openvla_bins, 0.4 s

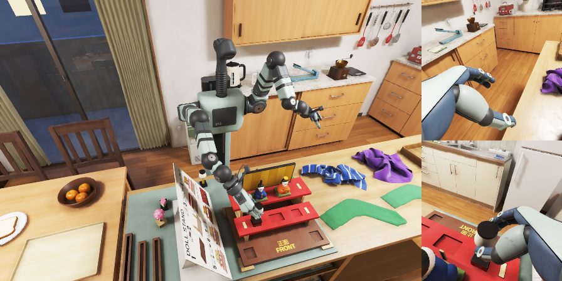R 187 273 854, 64 52 57, 20 60 -77, 32, tips 12 17 104, 20 61 106, 5 61 105, -9 36 47. L 604 -98 1194, 62 74 27, -38 58 -72, 66, tips 13 0 105, 20 -78 105, 5 -79 105, -9 -34 55. Base. Camera 942, -3 -79 -62

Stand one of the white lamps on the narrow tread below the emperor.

127 136 132 128 128 128 53 128 128 128 128 128 128 128 128 128 128 128 128 128 128 128 128 128 128 210 128 128 128 128 128 128 128 128 128 128 128 128 128 128 128
